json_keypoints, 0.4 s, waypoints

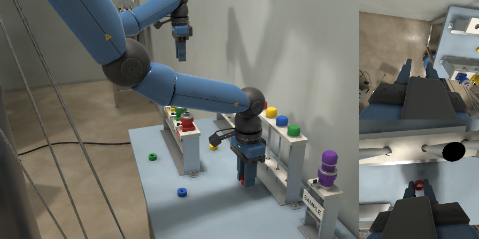R 532 -169 31, 0 0 -100, 12 -99 0, 25. L 506 411 225, 0 -1 -100, -7 -100 1, 40. Base. Camera 192 -887 584, 20 88 -43, 97 -24 -4
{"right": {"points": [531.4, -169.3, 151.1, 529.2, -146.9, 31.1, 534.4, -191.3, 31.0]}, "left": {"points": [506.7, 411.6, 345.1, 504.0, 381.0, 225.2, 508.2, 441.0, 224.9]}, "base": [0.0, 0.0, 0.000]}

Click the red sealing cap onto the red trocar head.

{"right": {"points": [481.0, -107.6, 273.4, 478.1, -97.6, 153.4, 484.5, -116.5, 153.4]}, "left": {"points": [505.9, 411.6, 345.5, 503.4, 381.0, 225.7, 507.6, 441.0, 225.3]}, "base": [0.1, 0.2, 0.000]}
